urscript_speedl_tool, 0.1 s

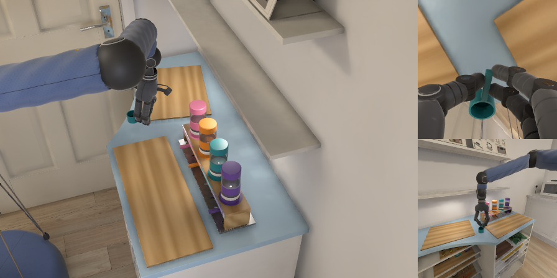R -242 1075 1341, -15 99 3, -28 -1 -96, 4, tips 0 -14 176, 15 15 177, -15 12 178. Camera 1152, -1 66 75, 100 1 0

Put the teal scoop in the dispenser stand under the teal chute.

speedl(in_tool([0.069, 0.124, -0.020, 0.22, -0.02, 1.01]), a=5)
rq_move(255)
set_thumb([0.000, 0.000, 0.000])
set_index([0.000, 0.000, 0.000])
set_middle([0.000, 0.000, 0.000])
